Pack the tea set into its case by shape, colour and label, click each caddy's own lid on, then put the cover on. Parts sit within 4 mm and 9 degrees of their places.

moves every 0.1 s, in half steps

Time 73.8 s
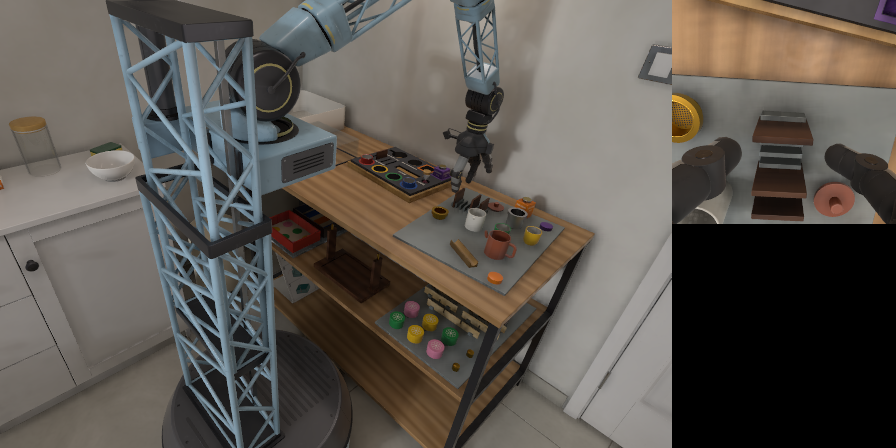C533 R614654557499600500567500574066t500454676i530625657m500543678r470624657e561491514

R500500500
hold
hold
hold
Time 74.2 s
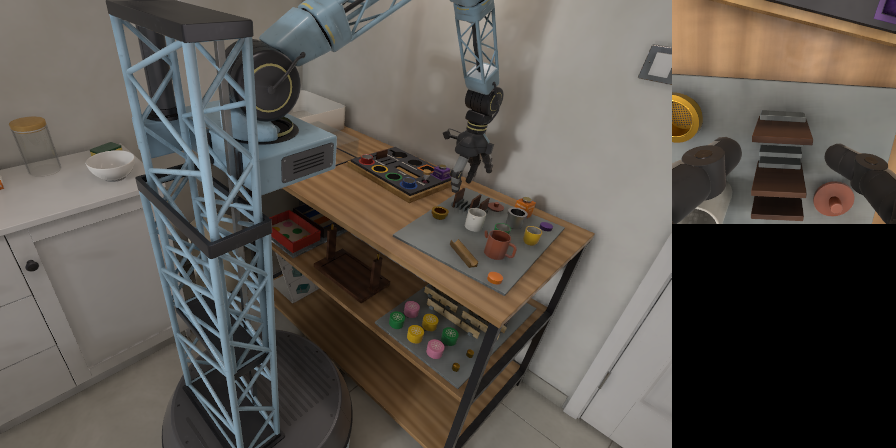C533 R614654557500600500567500574066t500454676i530625657m500543678r470624657e560491515

R497516500500502500500
R496534499
R496542499
R500536500
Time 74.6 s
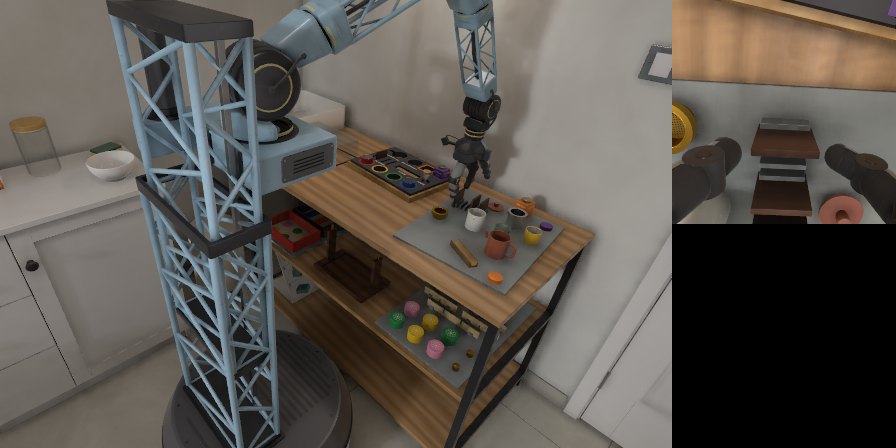C533 R613659557499600500568500574066t500454676i530625657m500543678r470624657e562495516

R500520500
hold
hold
hold
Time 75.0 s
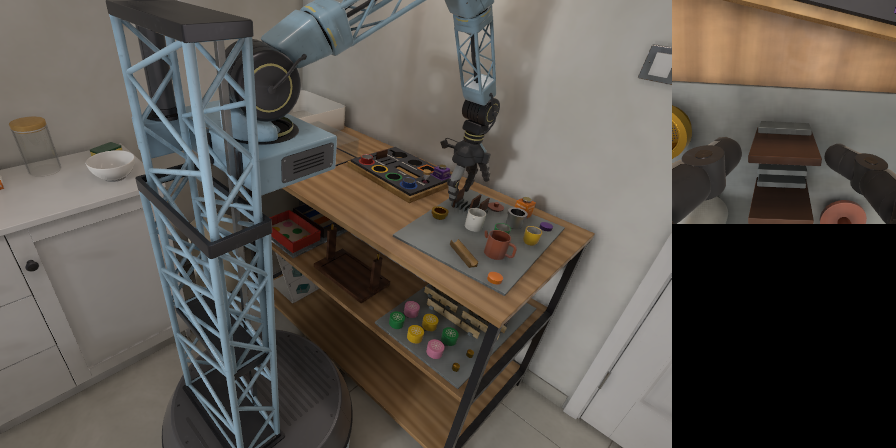C533 R613662557500600500568500574066t500454676i530625657m500543678r470624657e563497517

hold
Rt500502500m500498500
Rt500505500m500495500
Rt500508500m500491500
Rt500505500m500495500
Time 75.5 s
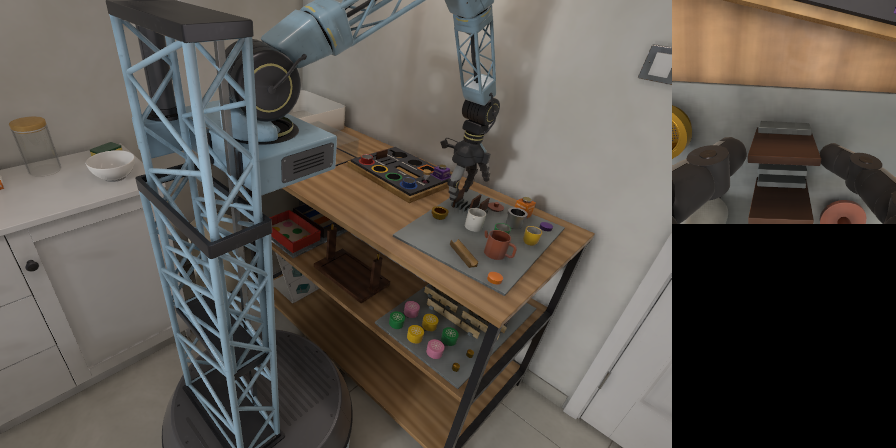C533 R613662557500600500568500574055t500459676i530625657m500537678r470624657e563497517

Rt500505500m500495500
Rt500502500m500497499
Rt500506499i500496504m500489498r500497503
Rt500510498i500493506m500483496r500494505
R500496500t500512497i500493506m500482495r500493506
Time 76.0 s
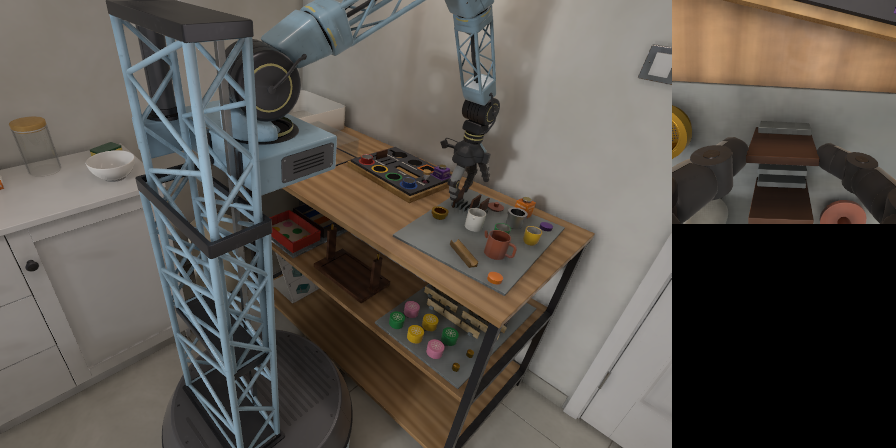C533 R613662557500600500568500574051t500460676i530621660m500535678r470622659e563497517

R499476502t500513497i500492506m500482495r500492506
R498448506i500492506r500492506
R486418520500502500500i500492506r500492506
R473402538500504500500i500492505r500492505
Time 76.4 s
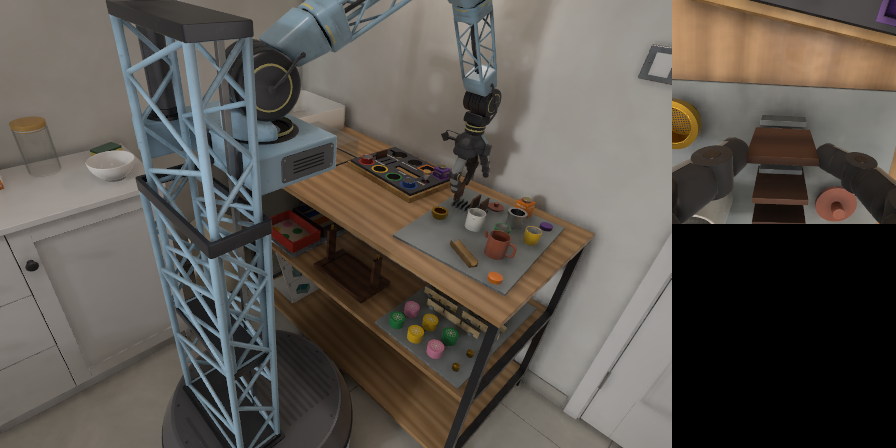C533 R612653558500600500568500573050t500461675i530612667m500535678r470612667e559490516

R453416565500504500500i500492505r500492505
R437442586500504500500i500494504r500492505
R424474601499506502500i500493504r500492505e450484555
R422490607499506502500i500496502r500491504
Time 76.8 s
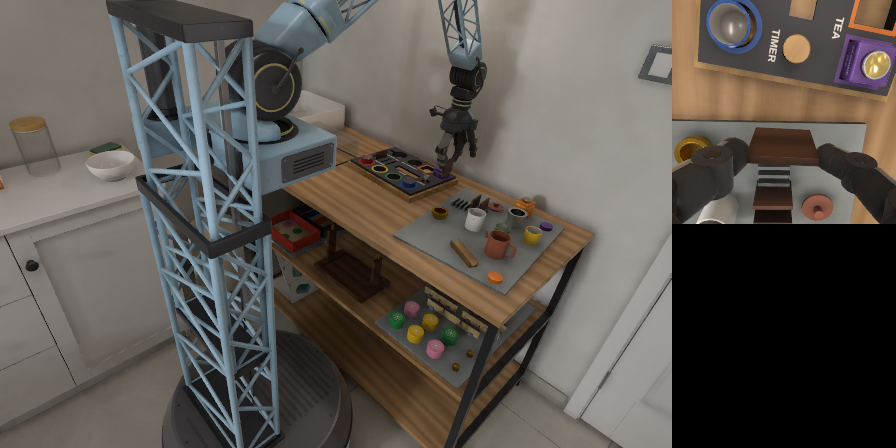C533 R601640573500600500571500571050t500461675i530604673m500535678r470603673e548481522

R422500607500506500500
R422500607500506500500i500498501r500495502
R420500606500506500500
R422500604500506500500i500497501
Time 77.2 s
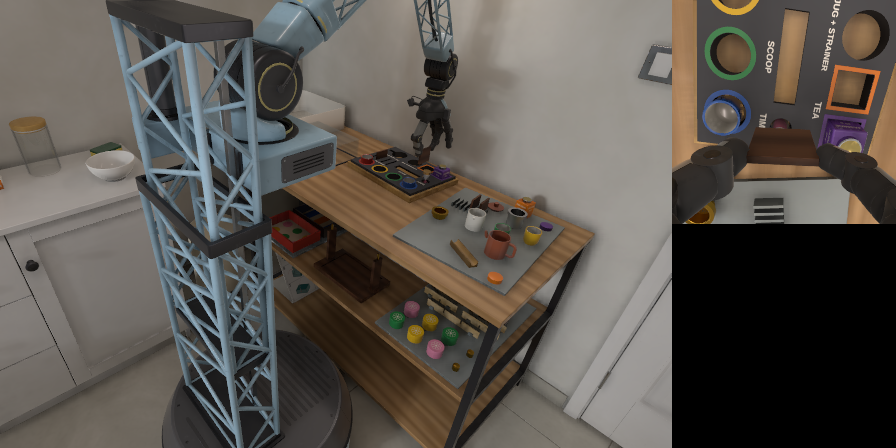C533 R585640594500600500574500567050t500461675i530600674m500535678r470595676e538483536

R423500605502506501500
R422500607502506501500
R420500606502506501500i500497501
R420502606500506500500
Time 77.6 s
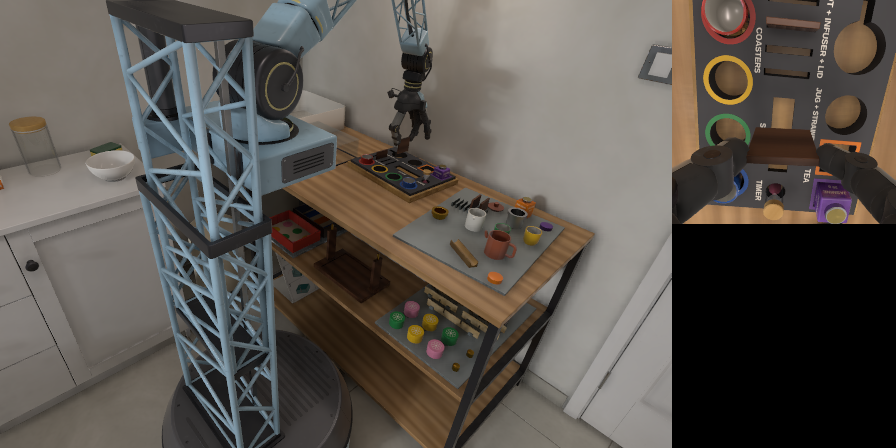C533 R569640615500600500577500564050t500461675i530597675m500535678r470595676e528486548

R423506605500506500500
R427516601501506498500
R437540583
R453556565503502500500
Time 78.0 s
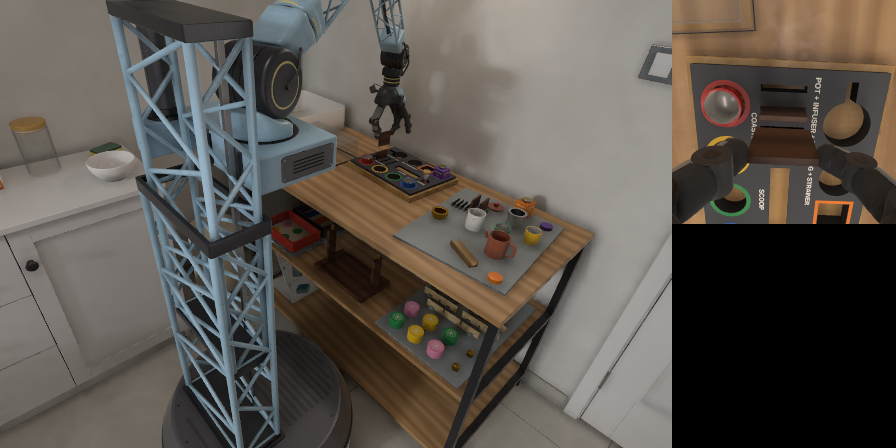C533 R554643634500600500579500561050t500461675i530595676m500535678r470595676e518494560

R473562538502502501500
R489550517
R496528502
R500508500
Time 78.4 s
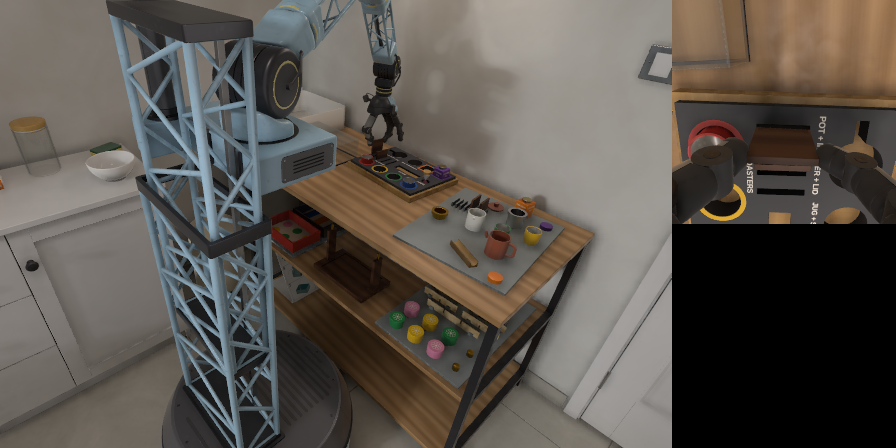C533 R550653640500600500580500560050t500461675i530595676m500535678r470595676e517502565

R501500498
hold
hold
R500502500
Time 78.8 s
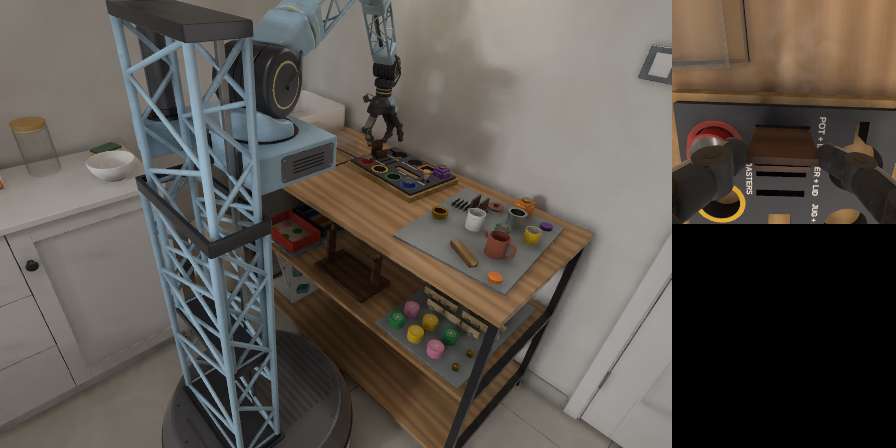C533 R550654639500600500580500560050t500461675i530595676m500535678r470595676e517502565

R500506500498498499500
R500510500496496499500
R500512500
R501512498
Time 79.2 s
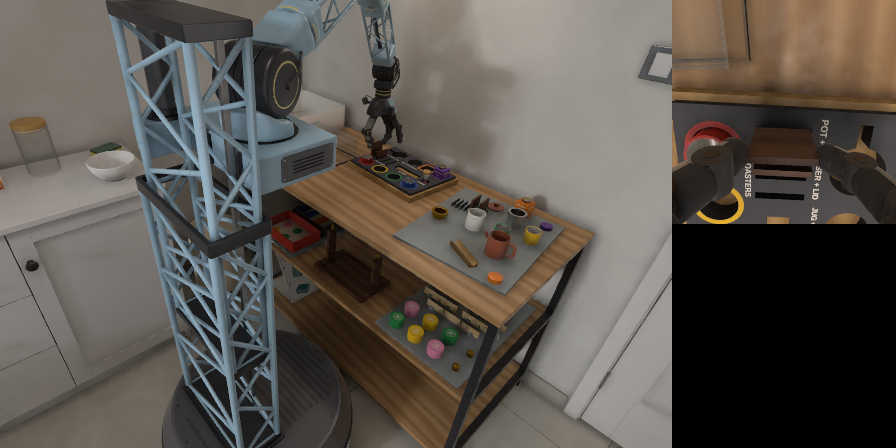C533 R550656639500600498579501562050t500461675i530595676m500535678r470595676e517504566

R501512498
R501512498
R500512500
R501512498
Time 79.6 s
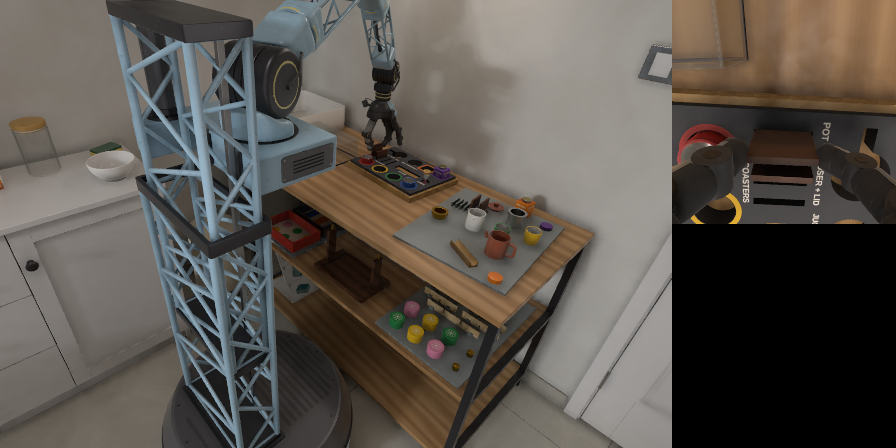C533 R550658639500600498579501562050t500461675i530595676m500535678r470595676e517506567

R501512498
R501512498
R500512500
R500512500
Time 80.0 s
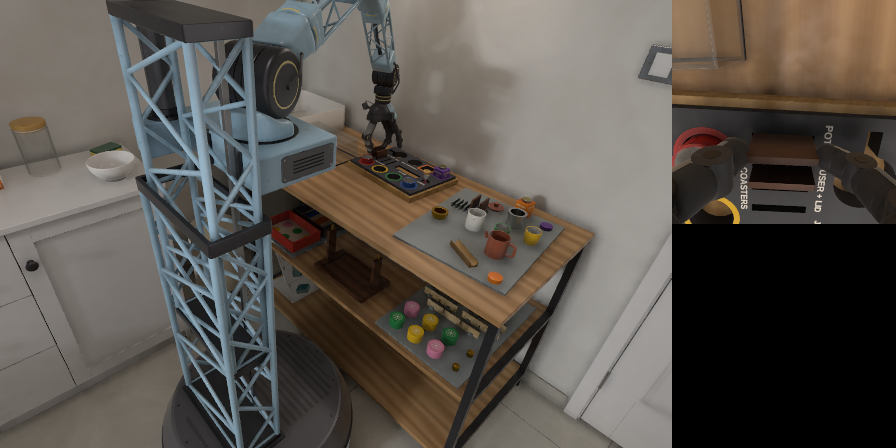C533 R550661639500600498579501562050t500461675i530595676m500535678r470595676e517508568

R500512500
R500510500
hold
hold
hold
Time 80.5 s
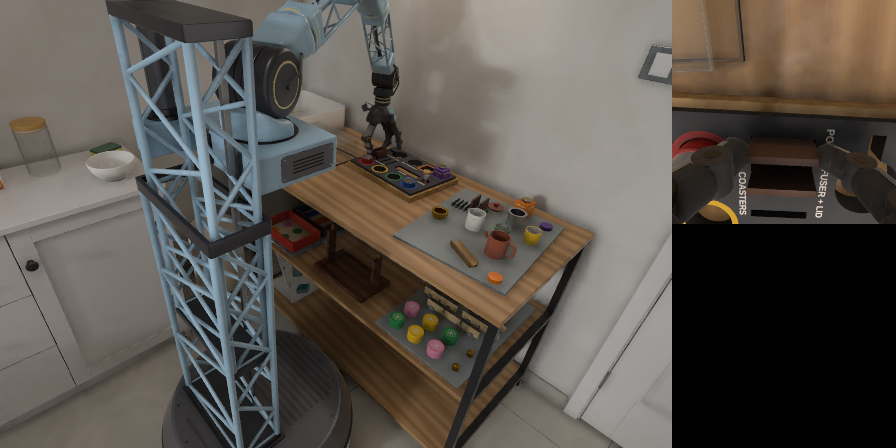C533 R550662639500600498579501562050t500461675i530595676m500535678r470595676e517509568

Rt500506499m500491498
Rt500500501m500499500
Rt500499500m500501500
hold
Rt500499500
Rt500499500m500501500
Rt500495500m500504500
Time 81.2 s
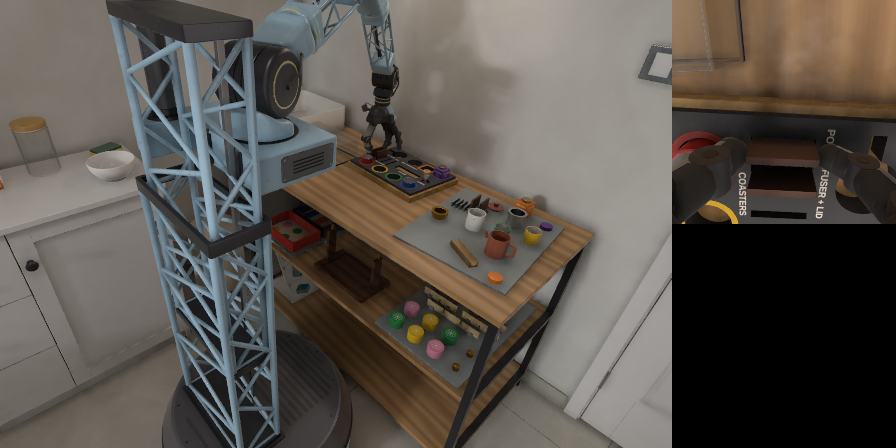C533 R550662639500600498579501562055t500459676i530595676m500537678r470595676e518509568

Rm500504500
Rt500497500i500505497m500504500r500505497
Rt500499500i500516491r500516492
R501484498i500517491r500517491
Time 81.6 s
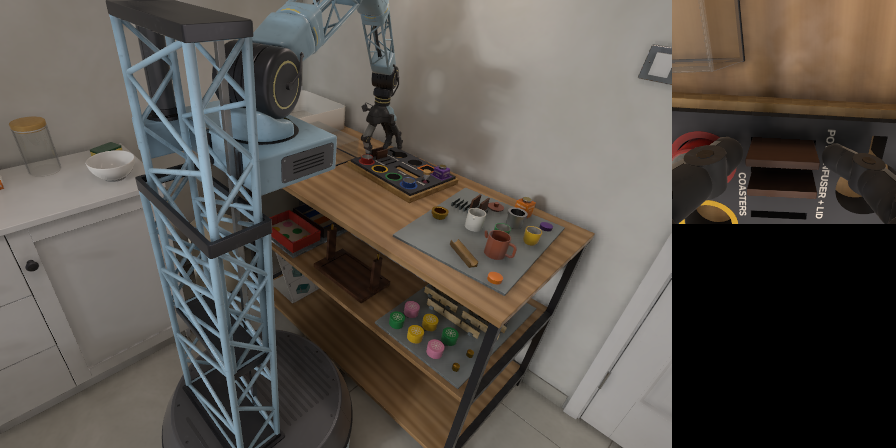C533 R550662639500600498579501562062t500455676i530601673m500541678r470601673e518509568

R504458495i500520487r500519488
R517428480i500515489r500514489
R533410455500498500500i500511492r500511491
R554422428500496500500i500506495
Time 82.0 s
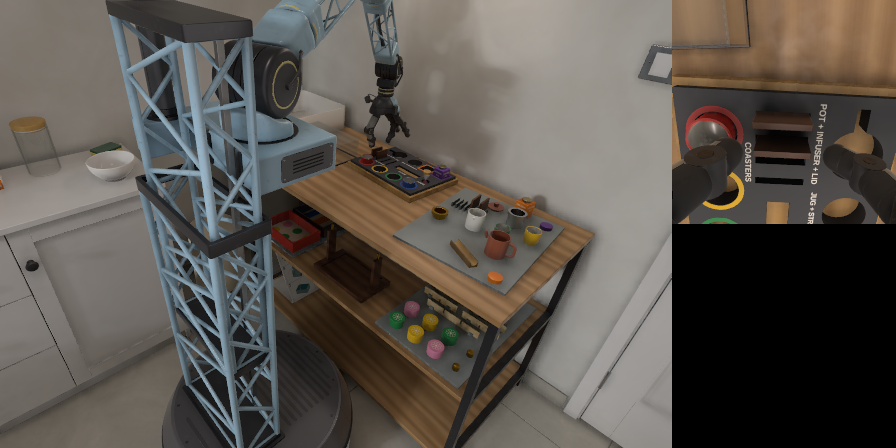C533 R553651635501600499578500562063t500455676i530622659m500541678r470621660e518499563

R572448406500496500500r500504497
R582478394499496502500e560458433
R586494390499494502500
R586500390500494500500
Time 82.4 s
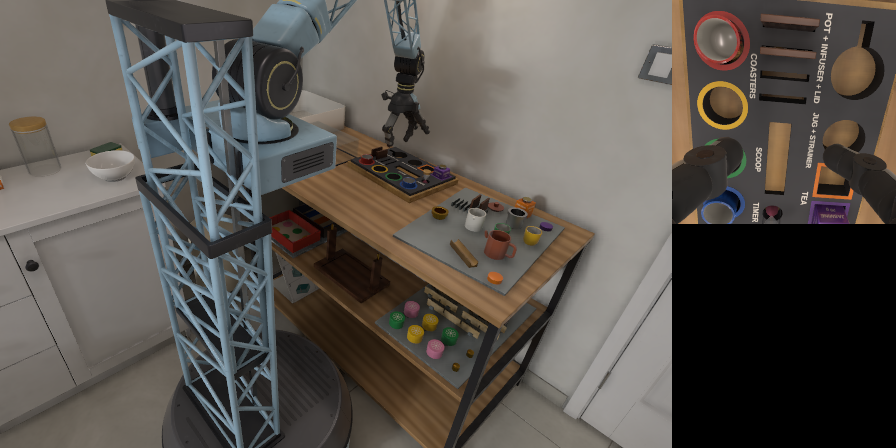C533 R569644616500600499576500565063t500455676i530624657m500542678r470625657e528489550

R585500388500494500500
R584500390500494500500
R585500388
R586500390500496500500
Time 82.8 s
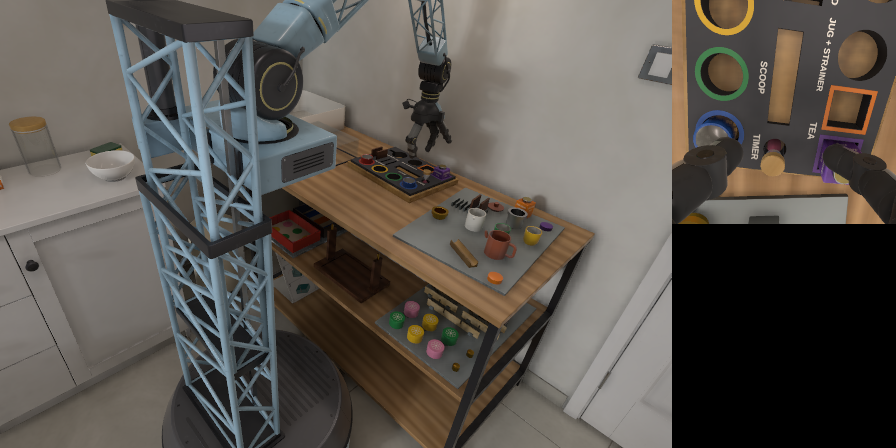C533 R586644594501600500573500568063t500455676i530624657m500542678r470625657e540486537

R585500388500494500500
R588500388500494500500
R586500387500494500500
R585500388
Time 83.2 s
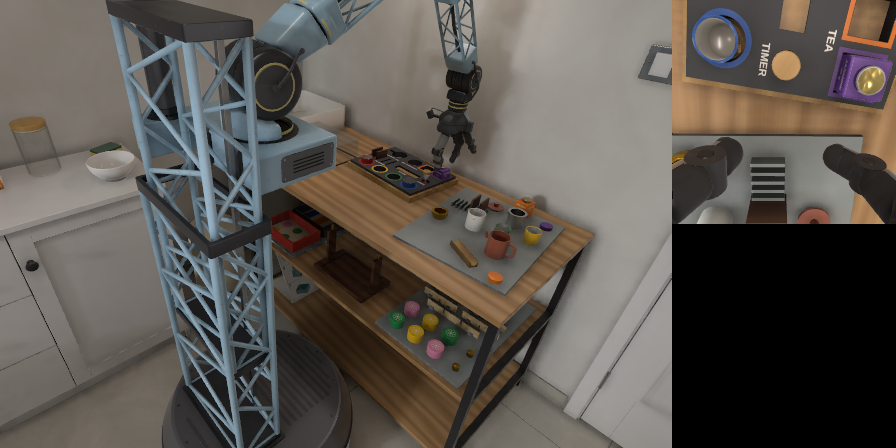C533 R604644572500600500571500571063t500455676i530624657m500542678r470625657e551485522

R584502390500496500500
R580514397500496500500
R572530406500496500500
R554542430
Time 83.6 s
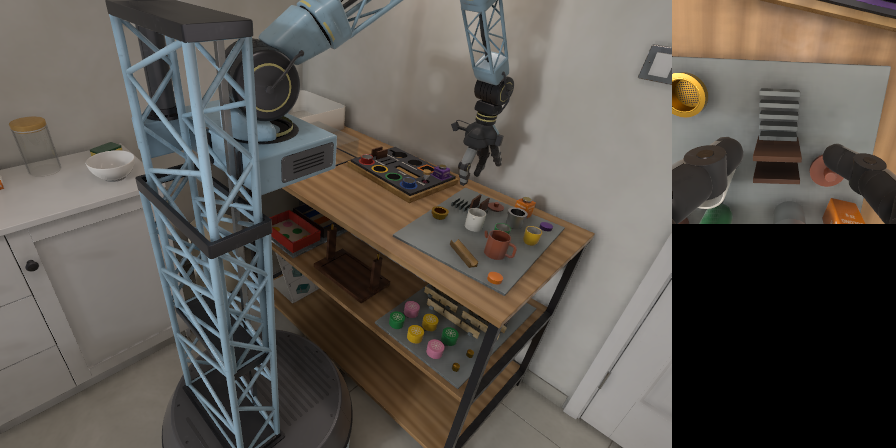C533 R620647552500600501568500573063t500455676i530624657m500542678r470625657e561488509

R531546458498498499500
R511538483
R503520497
hold
